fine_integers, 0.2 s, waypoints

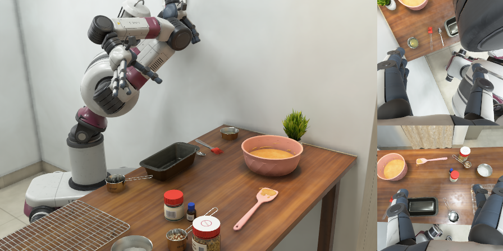R 308 -484 376, 54 -47 -69, -65 -76 0, 126, tips 0 -76 145, 23 103 129, 0 73 147, -23 103 129. L 460 -88 443, 11 -31 -94, -94 -34 0, 126, tips 0 76 145, 23 -74 147, 0 -74 147, -23 -74 147. Camera 320 -1798 730, 9 93 -36, 99 -11 -3
30780,-48397,37601,24960,-9292,10580,12610,0,-7550,14500,2303,10286,12898,0,7347,14676,-2303,10286,12898,46014,-8770,44347,23888,-16831,4025,12610,0,7555,14490,2303,-7388,14657,0,-7388,14657,-2303,-7388,14657

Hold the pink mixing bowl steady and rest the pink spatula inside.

30454,-51381,35602,25869,-8009,9901,11031,0,-6350,14500,2303,10277,12911,0,6147,14676,-2303,10276,12911,45798,-10759,42348,25071,-14990,4361,11076,0,6355,14490,2303,-6188,14657,0,-6188,14657,-2303,-6188,14657
